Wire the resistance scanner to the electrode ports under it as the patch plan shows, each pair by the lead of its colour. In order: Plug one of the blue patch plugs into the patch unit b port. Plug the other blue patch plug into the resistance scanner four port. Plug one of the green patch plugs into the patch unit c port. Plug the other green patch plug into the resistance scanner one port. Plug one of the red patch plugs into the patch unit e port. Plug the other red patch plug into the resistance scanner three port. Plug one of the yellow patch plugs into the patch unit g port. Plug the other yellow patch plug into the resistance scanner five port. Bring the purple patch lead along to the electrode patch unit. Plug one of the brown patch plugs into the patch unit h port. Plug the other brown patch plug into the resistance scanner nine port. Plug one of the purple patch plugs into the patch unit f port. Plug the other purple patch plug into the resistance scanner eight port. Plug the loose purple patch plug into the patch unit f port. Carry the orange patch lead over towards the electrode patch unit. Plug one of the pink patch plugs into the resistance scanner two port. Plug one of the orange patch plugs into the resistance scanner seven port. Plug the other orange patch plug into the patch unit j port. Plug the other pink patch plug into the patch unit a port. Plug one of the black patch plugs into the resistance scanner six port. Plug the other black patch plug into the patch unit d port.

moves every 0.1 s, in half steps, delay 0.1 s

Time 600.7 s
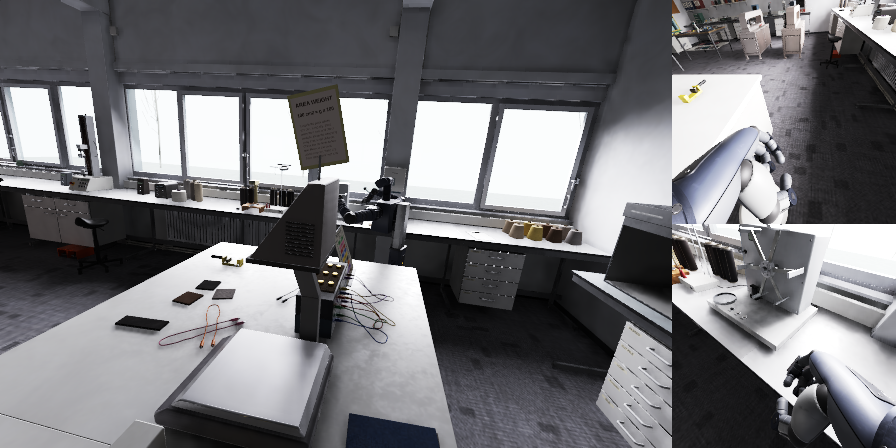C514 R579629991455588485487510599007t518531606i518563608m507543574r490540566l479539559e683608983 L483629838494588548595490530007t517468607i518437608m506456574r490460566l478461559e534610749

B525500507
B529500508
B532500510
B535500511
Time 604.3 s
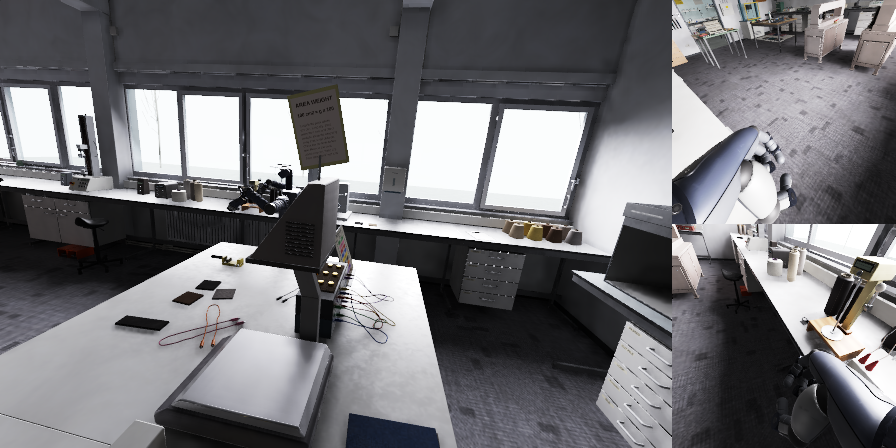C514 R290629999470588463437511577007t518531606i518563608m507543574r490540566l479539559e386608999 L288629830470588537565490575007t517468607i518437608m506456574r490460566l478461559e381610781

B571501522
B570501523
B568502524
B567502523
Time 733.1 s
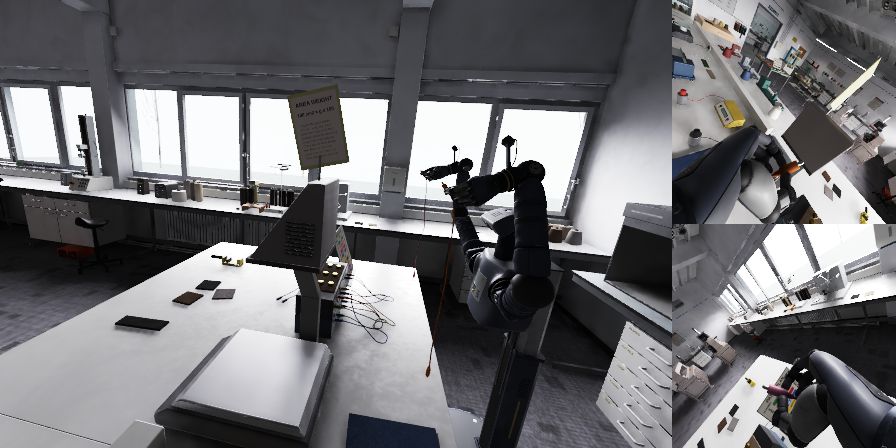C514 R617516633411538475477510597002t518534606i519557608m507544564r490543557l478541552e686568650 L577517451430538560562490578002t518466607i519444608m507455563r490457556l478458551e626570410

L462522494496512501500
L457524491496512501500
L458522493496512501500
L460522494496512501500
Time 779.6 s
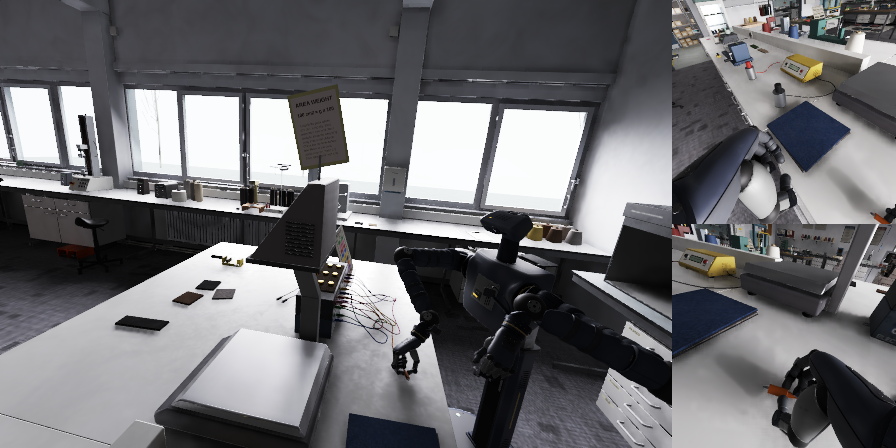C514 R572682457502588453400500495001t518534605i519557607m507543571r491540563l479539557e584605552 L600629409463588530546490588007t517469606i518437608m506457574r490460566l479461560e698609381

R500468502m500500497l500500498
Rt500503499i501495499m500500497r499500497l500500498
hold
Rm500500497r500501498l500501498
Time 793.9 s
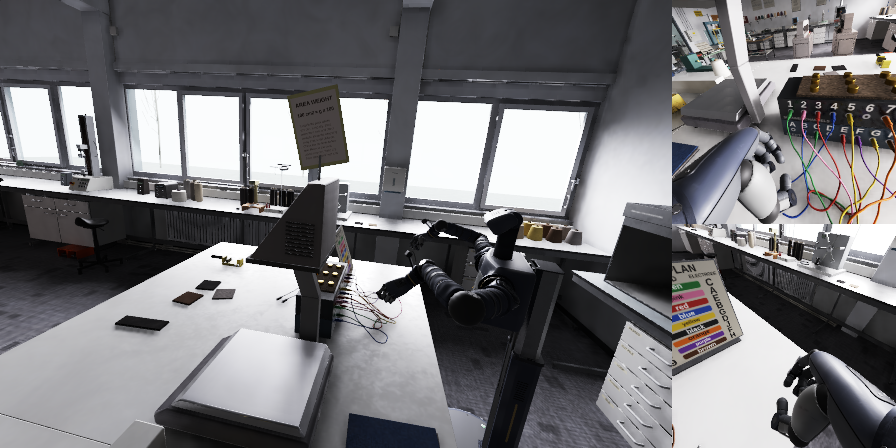C514 R625629651457588479473510596007t517531606i518563608m506544574r490540566l479539559e728609657 L561639518483589543593500536007t517469606i518437608m506457574r490460566l479461560e594593423

L563528605502506499500e438462634
L567528599500506500500e448472638
L562530599500504500500e458484644
L555532602500504500500e469494646
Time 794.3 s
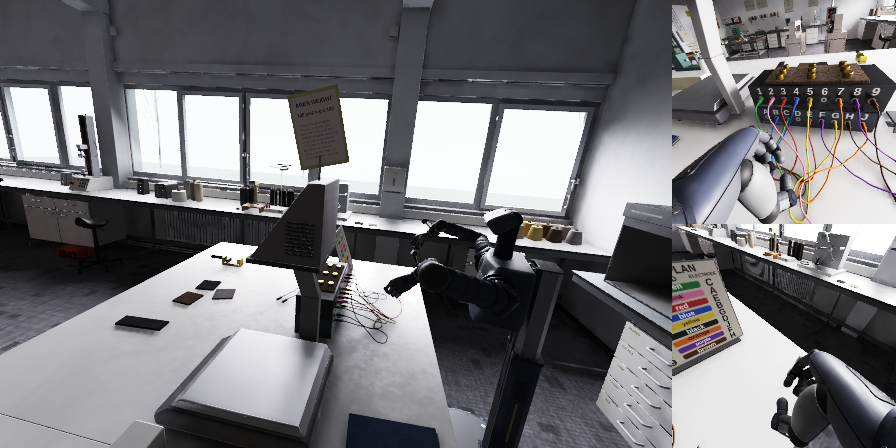C514 R625629651457588479473510596007t517531606i518563608m506544574r490540566l479539559e728609657 L574646541484589544594500533007t517469606i518437608m506457574r490460566l479461560e580584452

L550530605500506500500e483502642
L547530608500506500500e497508640
L547530608502506499500
L547530608
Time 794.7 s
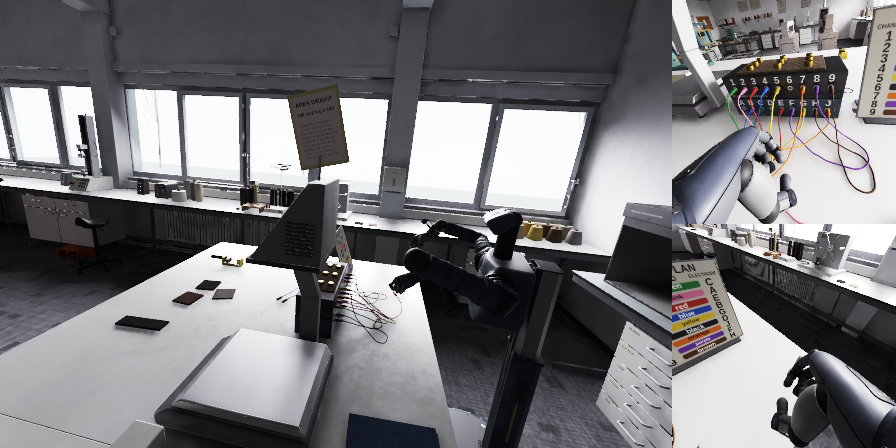C514 R625630651457588479473510596007t517531606i518563608m506544574r490540566l479539559e728609657 L585653564486589544595500530007t517469606i518437608m506457574r490460566l479461560e576584484

L544532607502506499500
L543540605500508500500
L541552600501508502500e529552599
L537562591501510502500e520590579
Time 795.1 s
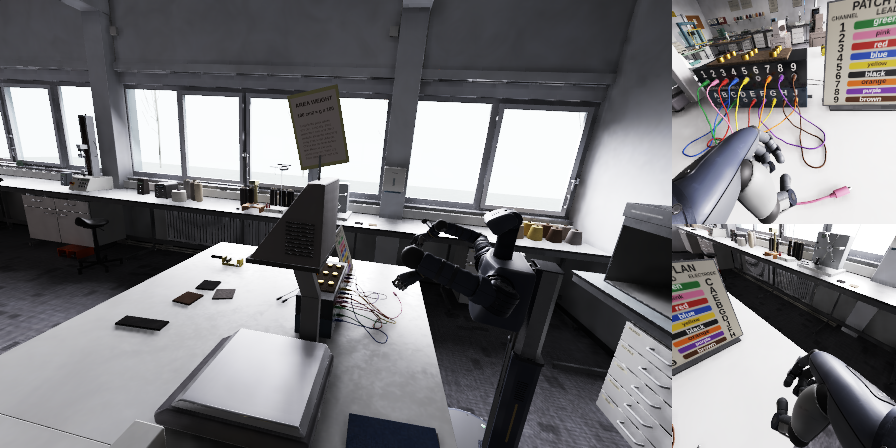C514 R625629651457588479473510596007t517531606i518563608m506544574r490540566l479539559e728609657 L595661588488589545597500526007t517469606i518437608m506457574r490460566l479461560e581590510

L529556568500508500500e512602551
L518544545502506499500e509586529
L507524521e501550508
L502506505e501520502
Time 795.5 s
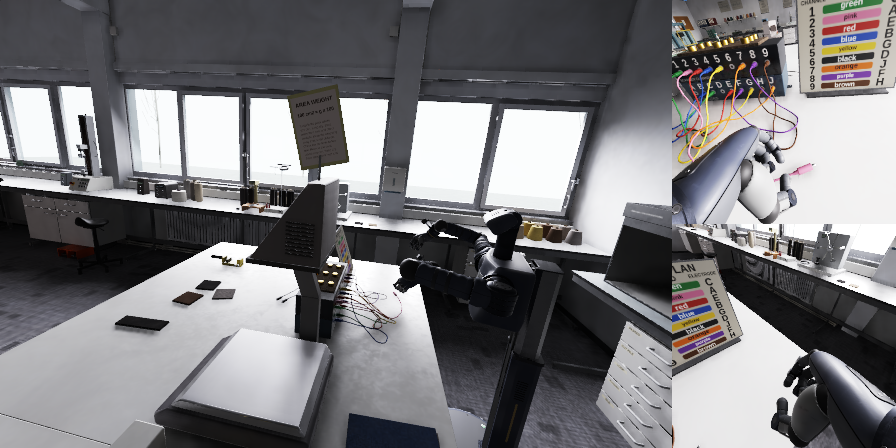C514 R625629651457588479473510596007t517531606i518563608m506544574r490540566l479539559e728609657 L601672602491589545598500521007t517469606i518437608m506457574r490460566l479461560e585609523

hold
hold
hold
hold
L497502499
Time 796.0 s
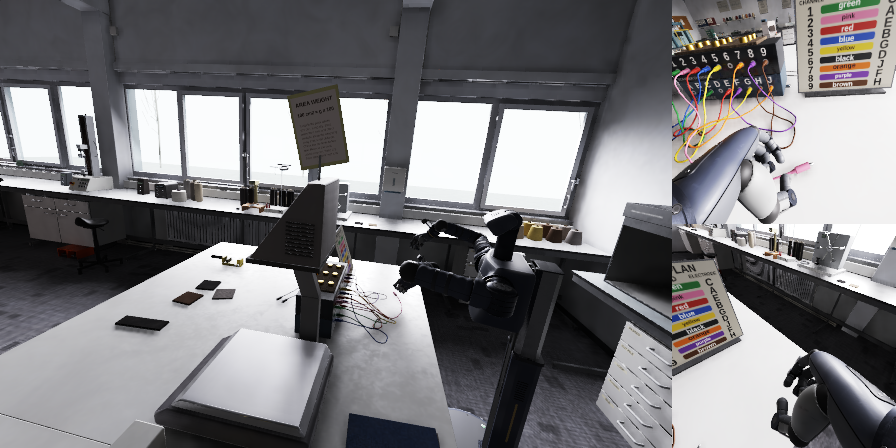C514 R625629651457588478473510596007t517531606i518563608m506544574r490540566l479539559e728609657 L601672602491588546598500520007t517469606i518437608m506457574r490460566l479461560e585611523

L497502499
hold
hold
Re500498500 L483528516t500503500i500498499e499546498
L469554534e503584497
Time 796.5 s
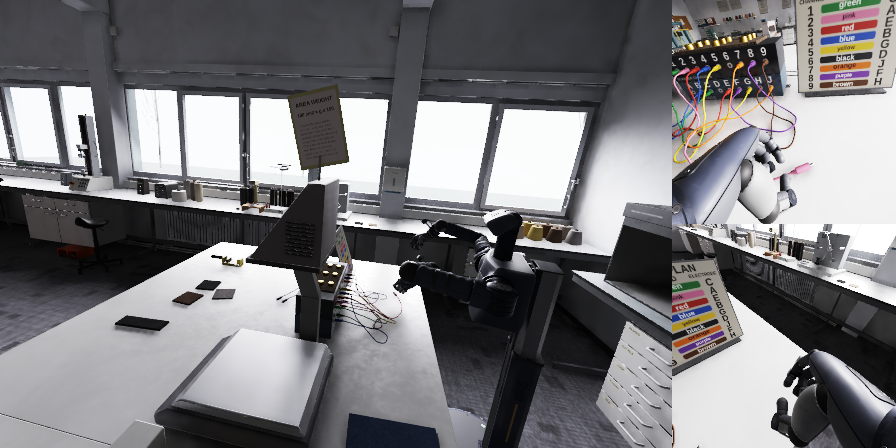C514 R625629651457588479473510596007t517531606i518563608m506544574r490540566l479539559e728609657 L601672602491588546598500520007t517469606i518437608m506457574r490460566l479461560e584611523

L474556529e507584497
L489542518i500499500e510564498
L499530507e511550500
L503518501e508534499
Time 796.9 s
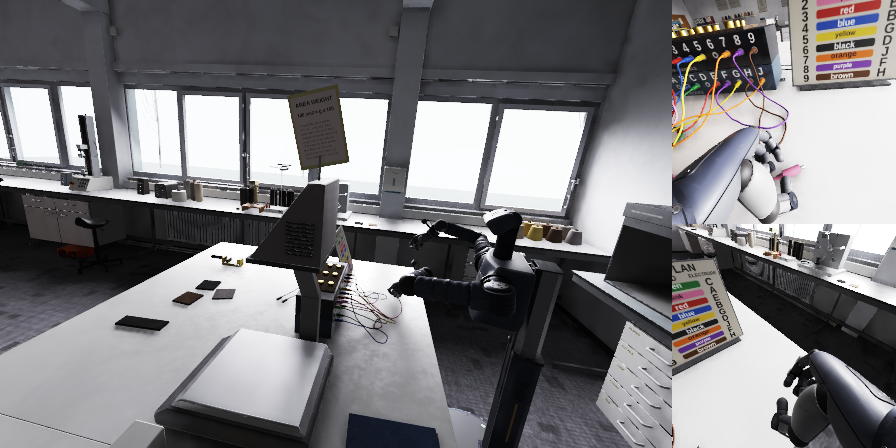C514 R625630651457588478473510596007t517531606i518563608m506544574r490540566l479539559e728609657 L596683608491589546598499521011t517472606i518435607m506457574r490460566l479461560e586628523

L502512499e505526498
L499508498e502518495
L497504499e501510497
Lt500500501
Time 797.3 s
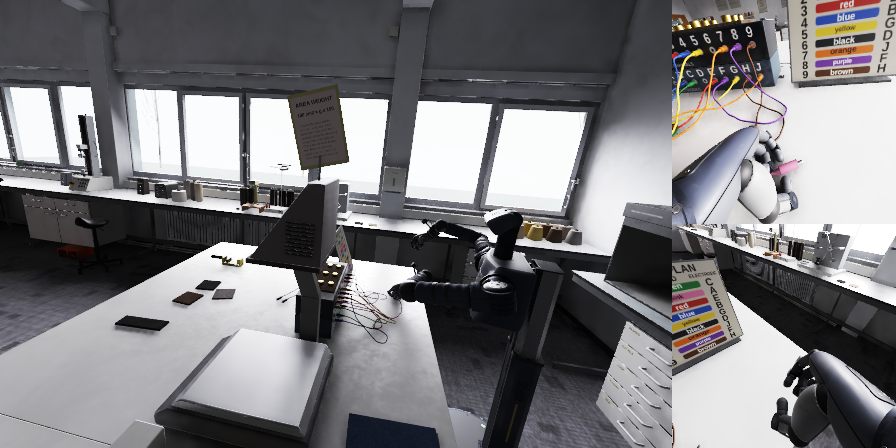C514 R625629651457588479473510596007t517531606i518563608m506544574r490540566l479539559e728609657 L596686608491588546598500520011t517472606i518435607m506457574r490460566l479461560e587633522

hold
hold
Lt500495501i500504501
L497502499
Li500505500
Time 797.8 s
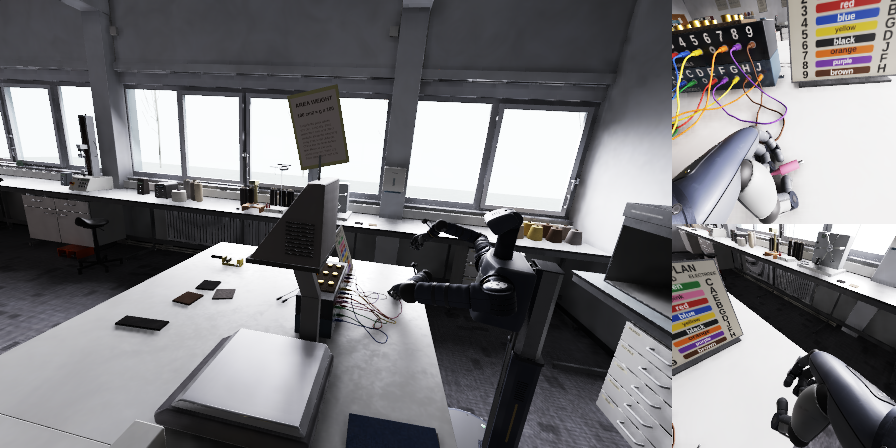C514 R626629651457588479473510596007t517531606i518563608m506544574r490540566l479539559e728609657 L596685608491588546598500520010t518471606i518435608m506457574r490460566l479461560e587634522

Li500505500
Lt499499500i500505500
Lt499498500i500505500
Lt499501499i500501499
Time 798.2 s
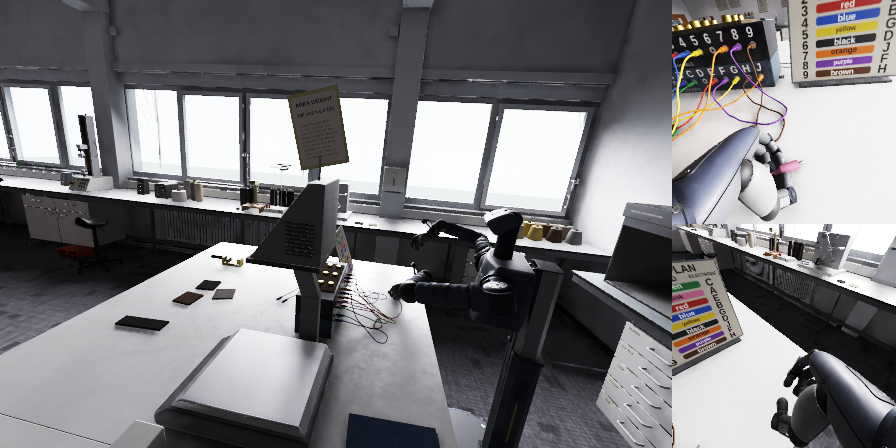C514 R625629651457588479473510596007t517531606i518563608m506544574r490540566l479539559e728609657 L596685608491588546598500520003t518467607i518441608m506457574r490460566l479461560e587634521

L500500500t500497497i501504497m500500498r500500498l500500498
L502492499t501493496i502507496m500500497r500500497l501500497
L502478499t501493497i501506497m500500497r500500497
L500462500t500496499i500504499m500500497r500500497l501499497
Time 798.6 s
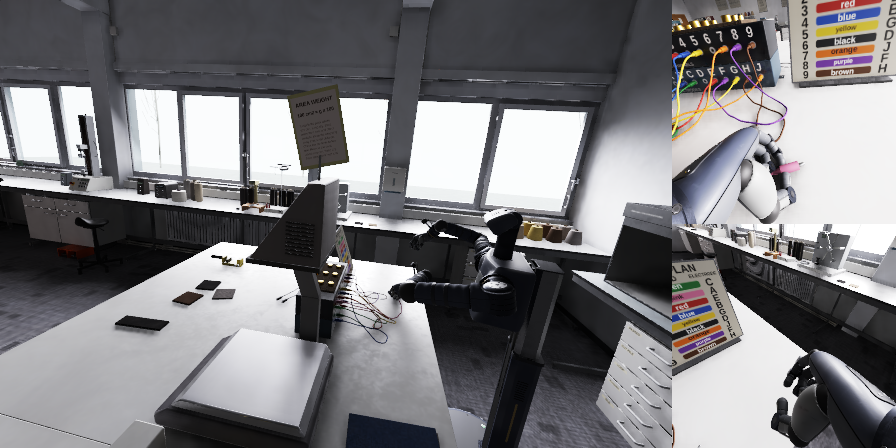C514 R625630651457588478473510596007t517531606i518563608m506544574r490540566l479539559e728609657 L596685608491588546598500520001t518466605i519443607m506457573r490460564l479461558e587633522

L500454500t500497499i500503499m500500497r500500497
L500468500m500500497r500500497l500500498
L500488500m500500497r500500497l500500498
L500498500m500500497l500500498
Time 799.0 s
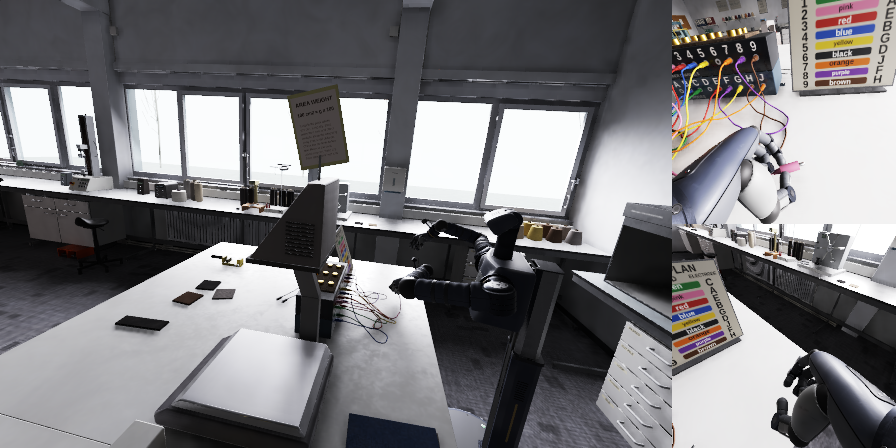C514 R625629651457588479473510596007t517531606i518563608m506544574r490540566l479539559e728609657 L596677608491588546598500520001t518466606i519443608m506457569r490460560l479460555e586629522

hold
Lm500500497r500499498l500499498
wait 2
Lm500499499r499498499
hold
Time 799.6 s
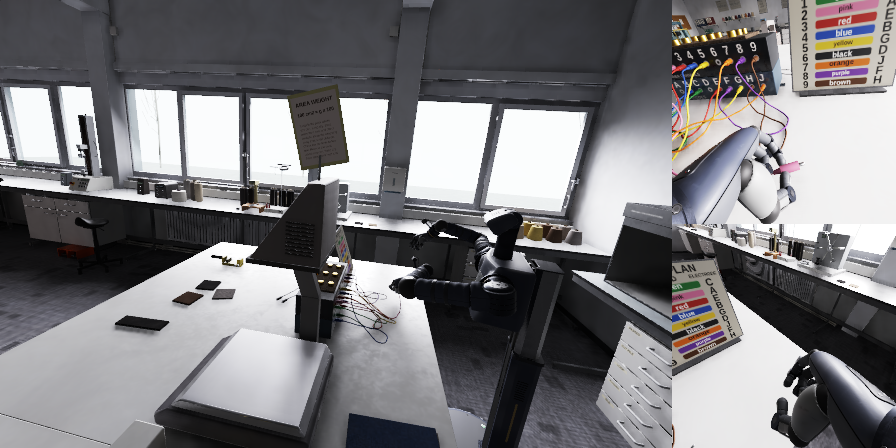C514 R625629651457588479473510596007t517531606i518563608m506544574r490540566l479539559e728609657 L596677608491588546598500520002t518466606i519443608m507456564r490458557l478459552e586629522

hold
L493480485501490497500
L484456470501480497500
L472434449502470495500e481460482
L463426433503462492500t501496498i501504498e472420473
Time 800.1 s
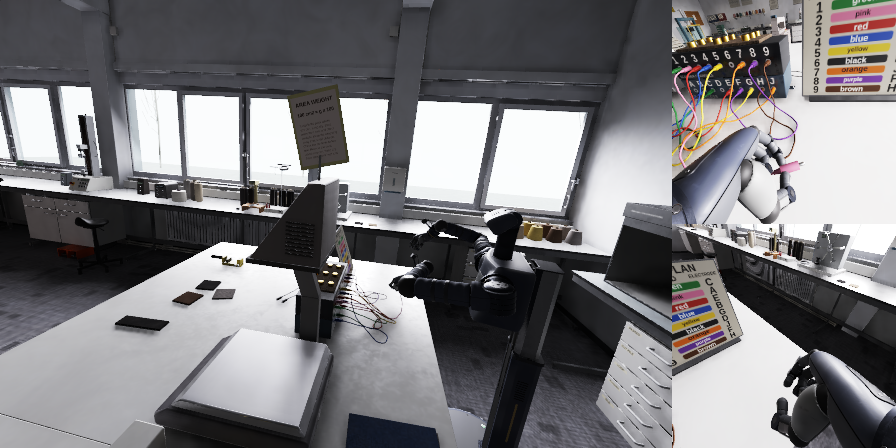C514 R625630651457588478473510596007t517531606i518563608m506544574r490540566l479539559e728609657 L594671604488588546595498530002t518466606i519443608m507456563r490457556l478459552e585627521

L456438417502462495500t501495498i501505498l500499499e468400458
L451458401502466495500t501494497i501506497e471398441
L448480394502470495500t501493497i501507497e471404421
L445496389502472495500t501492496i501508496m500499499e476430414
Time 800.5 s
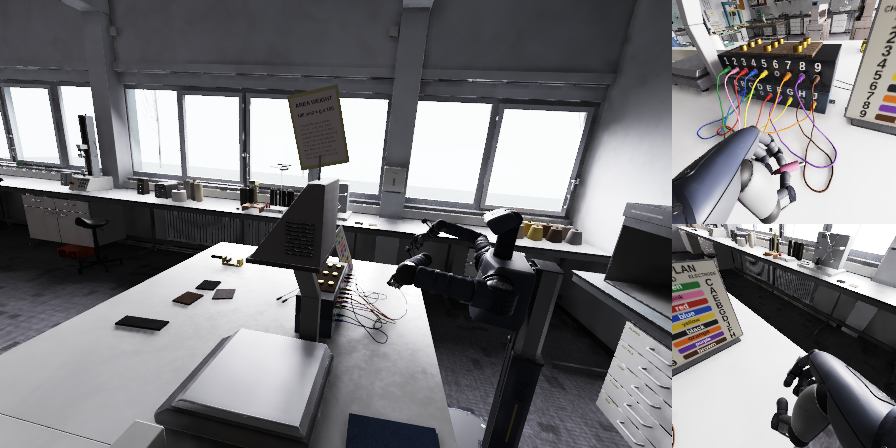C514 R625630651457588478473510596007t517531606i518563608m506544574r490540566l479539559e728609657 L584659585479588544584493554002t518466606i519443608m507456563r490457556l478458551e578608511

L445500389502474495500e480446408
L445500389503476497500t501490496i502509496e484466402
L446500391503476497500
L447500392500476496500t501492496i501508496
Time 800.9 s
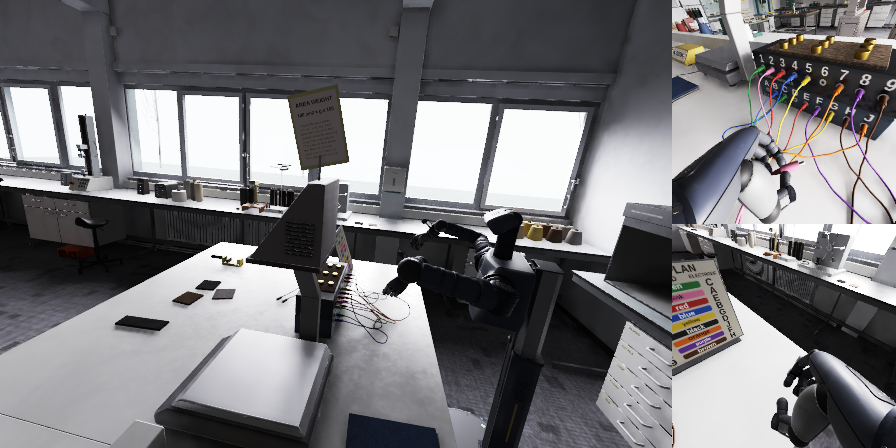C514 R625630651457588478473510596007t517531606i518563608m506544574r490540566l479539559e728609657 L571659561474587542572489569002t518466606i519444608m507455562r490457556l478458551e573596491

L447500392500476496500t501493497i501507496
L447500392503476497500t500496498i500504497r500499499
L447502392503476497500i501504498
L448504394503474497500m500501501
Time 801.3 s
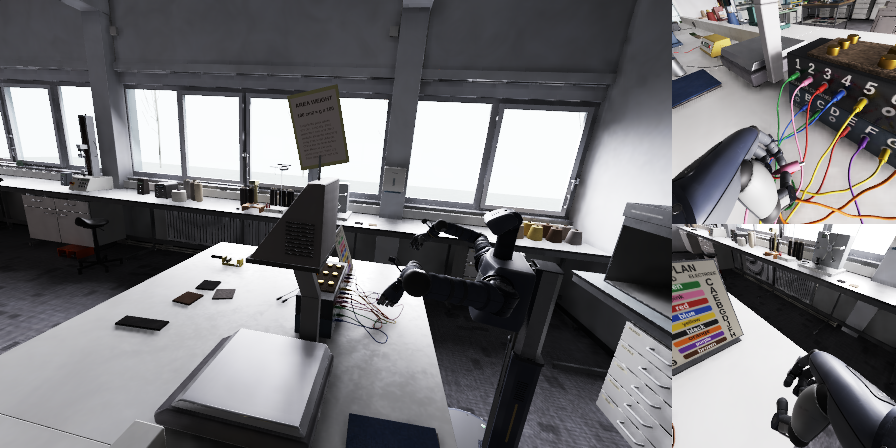C514 R625629651457588478473510596007t517531606i518563608m506544574r490540566l479539559e728609657 L559659537469587538558485580002t518466606i518443608m507455562r490457556l478458551e573597467

L446518399503468497500r500501501
L441536408504462494500e518520437
L440556426504458494500e509524463
L438566445504456494500e500532489
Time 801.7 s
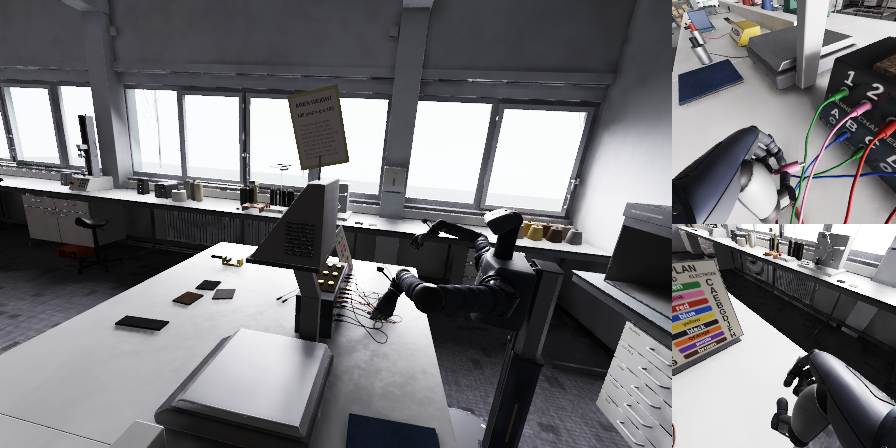C514 R625629650457588479473510596007t517531606i518563608m506544574r490540566l479539559e728609657 L547664516464587533535480591002t518466606i519443608m507456563r490457556l478458551e577601448

L434554466502466495500t501495498i501506497e494524507
L434534486501480497500t501494497r500499499
L441518500502490499500t501493497i501507496
L446508507t500491496i501509496m500499499
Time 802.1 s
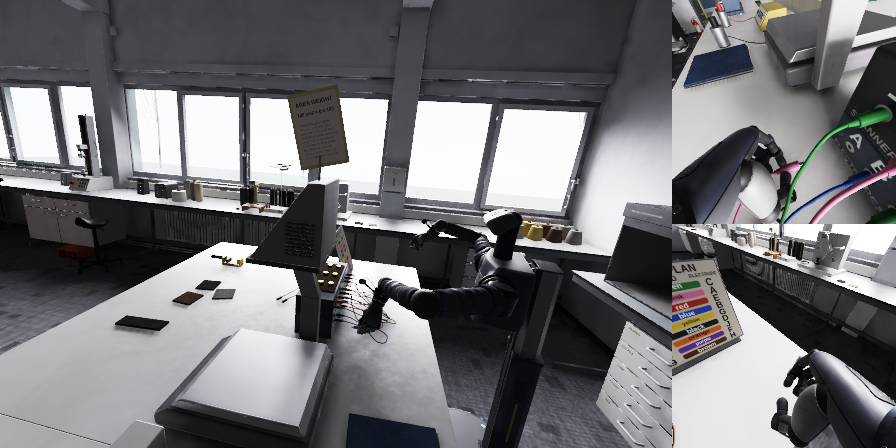C514 R625630651457588479473510596007t517531606i518563608m506544574r490540566l479539559e728609657 L532675509461588526514478596002t518466606i519443608m507456563r490457556l478458551e576606448

L447504509i502509495
L450504510i502508496
L458502508t500494497i501506497
L472502506t500495498i500505498
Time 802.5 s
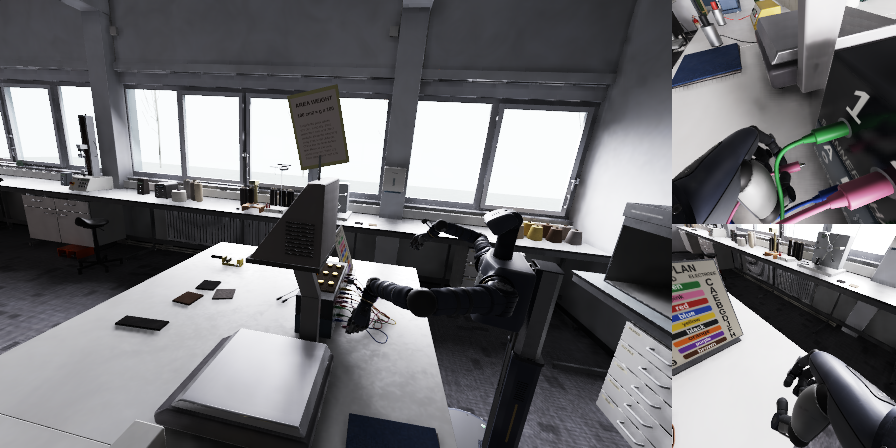C514 R625629651457588479473510596007t517531606i518563608m506544574r490540566l479539559e728609657 L521676511461588526514477596002t518466606i520444608m507455562r490457556l478458551e574607453

L486500502m500501501
hold
Lr500500501
hold
L498500501
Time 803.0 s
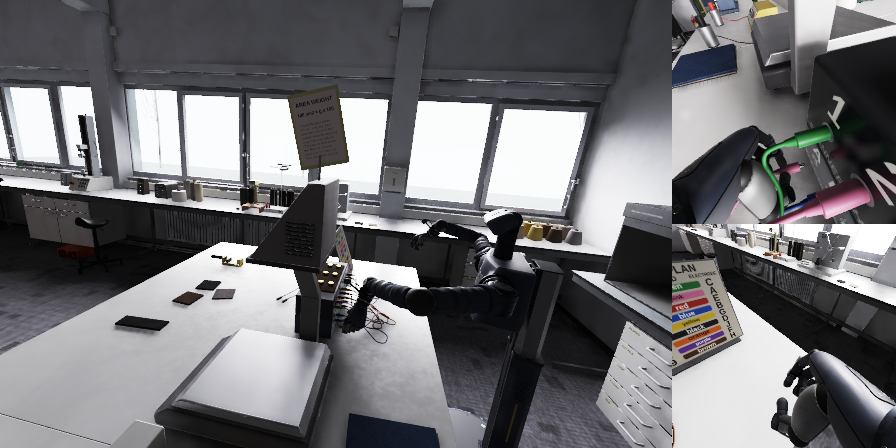C514 R625629651457588479473510596007t517531606i518563608m506544574r490540566l479539559e728609657 L519676512460588526514477596002t517466607i519444609m507456563r490457556l478458551e574608455

L493500503499496498500
L488498503499492498500
L486498504499494498500
L488500503
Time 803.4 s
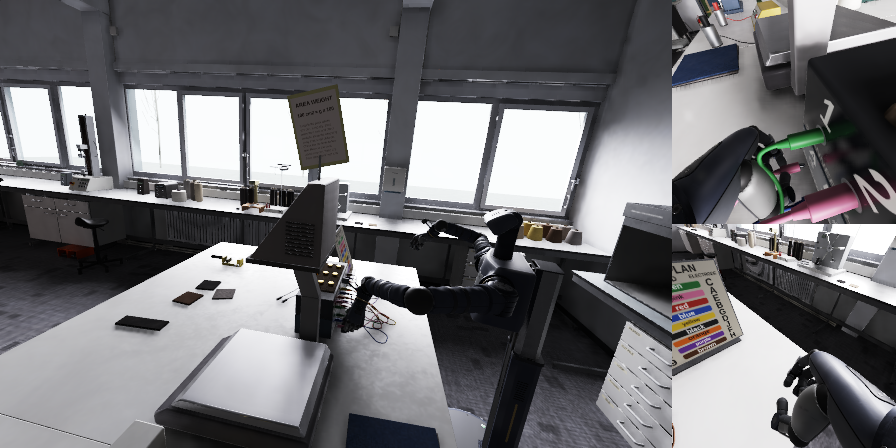C514 R625629651457588479473510596007t517531606i518563608m506544574r490540566l479539559e728609657 L517676512460588524510478597002t517466607i519444609m507456563r490457557l478458551e573608457

L489500500t501494497i501506496
L491500500t501493497i501507496r500500499
L493498499t501492496i501508496
Lt501491496i501509496m500499499
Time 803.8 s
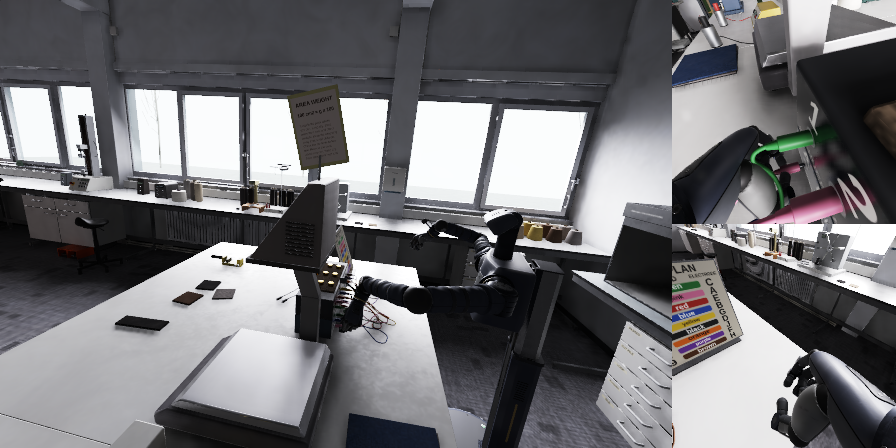C514 R625629651457588479473510596007t517531606i518563608m506544574r490540566l479539559e728609657 L515676513460588524510478597001t517466607i519444608m507456563r490457556l478458551e573608459

Lt501490495i502509495
Lt501489495i502510495
Lt502487493i503512493m500500501
L496500502t503481489i504517488l501501501
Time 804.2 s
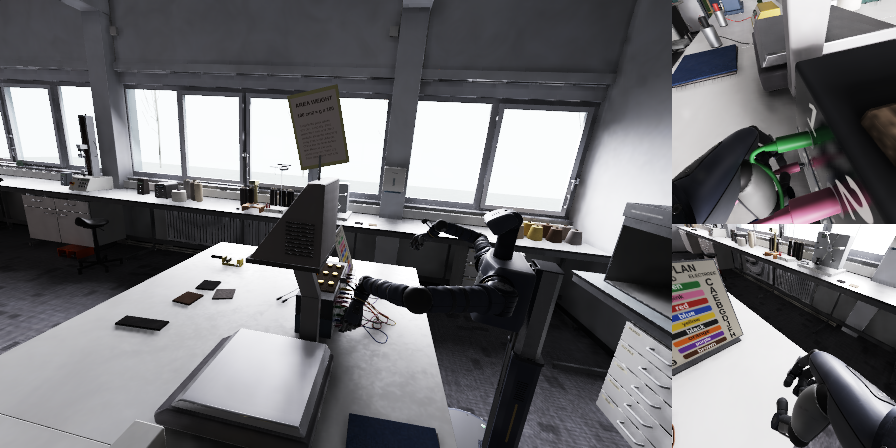C514 R625629651457588479473510596007t517531606i518563608m506544574r490540566l479539559e728609657 L515676513460588524510478597002t517466607i519444608m507455562r490457556l478458551e573608459

L494500501t504478486i505520486
L494500501
L491500500m500500499l500499500
L489500500t503478486
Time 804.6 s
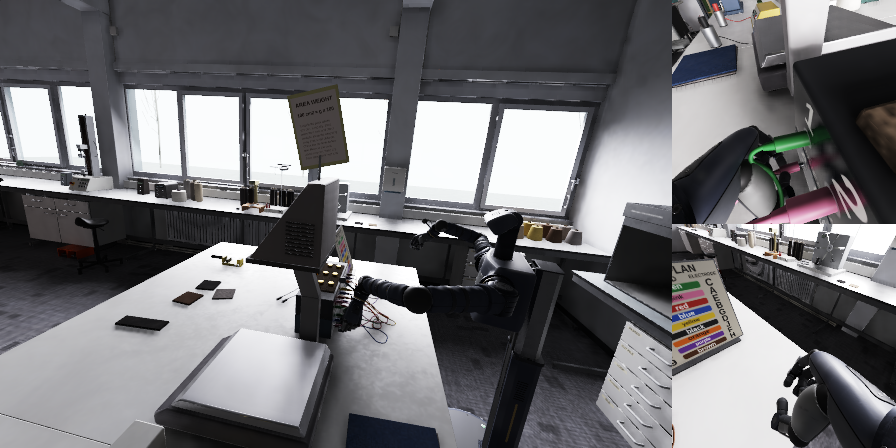C514 R626629651457588479473510596007t517531606i518563608m506544574r490540566l479539559e728609657 L514676513460588524510478597001t517466606i519444608m507455563r490457556l478459551e573608459

L489500500
L489500500
hold
hold
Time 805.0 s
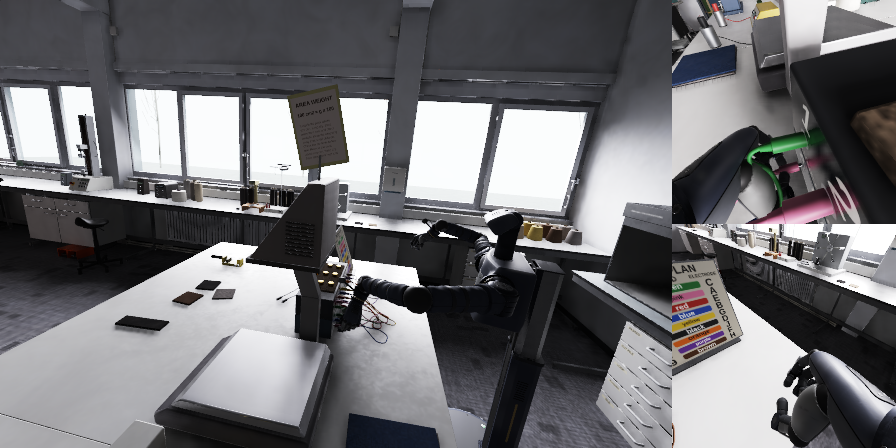C514 R626629651457587479473510596007t517531606i518563608m506544574r490540566l479539559e728609657 L514676513460588524510478597001t516465606i518444608m507455562r490457556l478458551e573608460

L487500501
L483500501
L481500502
L479502503
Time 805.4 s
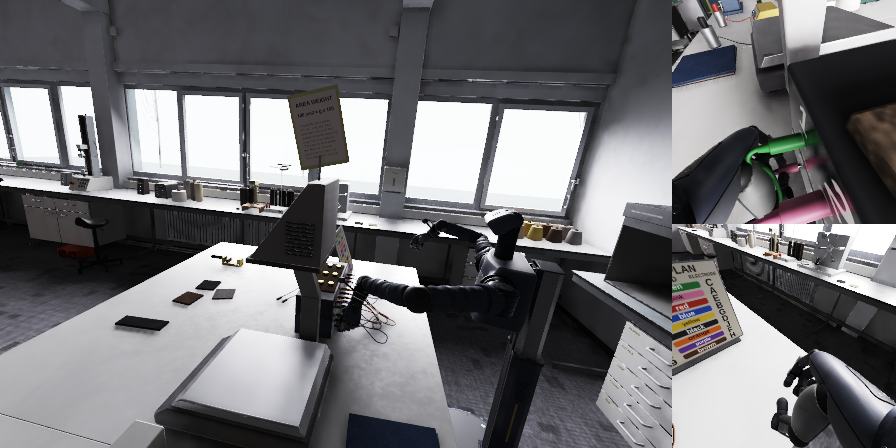C514 R626629650456587479473510596007t517531606i518563608m506544574r490540566l479539559e728609657 L513676513460588524510478597001t515465606i518444608m507455562r490457556l478458551e573609460

L476502504
L475500503
L479500503
hold
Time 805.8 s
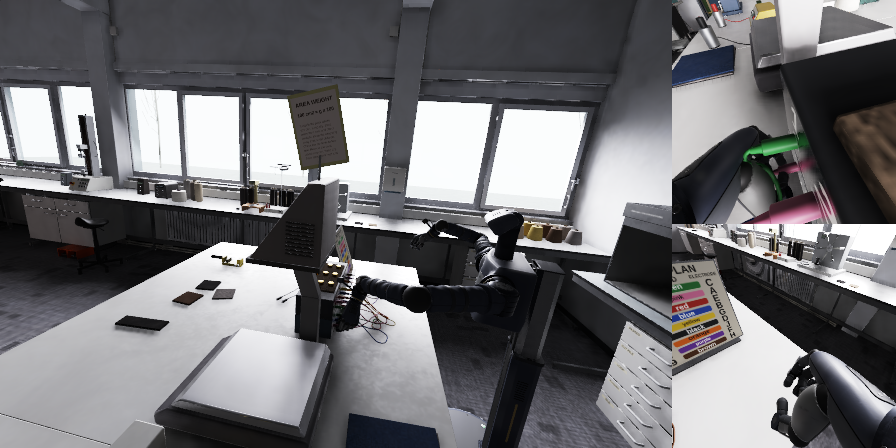C514 R626629650456587479473510596007t517531606i518563608m506544574r490540566l479539559e728609657 L512676514459588524510478597000t515465606i518444609m507455562r490457556l478458551e572609461

L485500500
L491500500
L493500499
hold
